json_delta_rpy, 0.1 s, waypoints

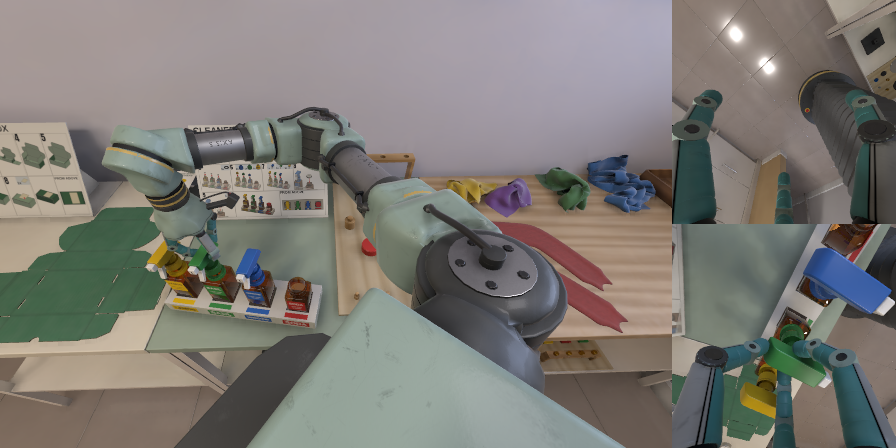R 502 -162 204, 2 -5 -100, -48 88 -6, 28, tips 0 -27 146, 17 10 146, -17 10 146. L 304 430 348, 0 0 -100, 50 -87 0, 142, tips 0 82 147, 71 -41 147, -71 -41 147. Base. Head -52 47. Camera 74 -61 657, 41 -54 -74, -79 -61 0

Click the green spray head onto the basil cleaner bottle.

{"right": {"position": {"x": 0.3, "y": 0.4, "z": -8.1}, "grip": 0.10, "thumb": {"thumb_x": 0.0, "thumb_y": 15.0, "thumb_z": -6.0}, "index": {"index_x": -26.0, "index_y": -9.0, "index_z": -15.0}, "middle": {"middle_x": 25.8, "middle_y": -10.4, "middle_z": -15.0}}, "left": {"position": {"x": 0.1, "y": -0.3, "z": 0.1}}, "base": {"forward": 0.1, "left": 0.0, "turn_left": 0.0}, "head": {"pan": 0.1, "tilt": 0.0}}
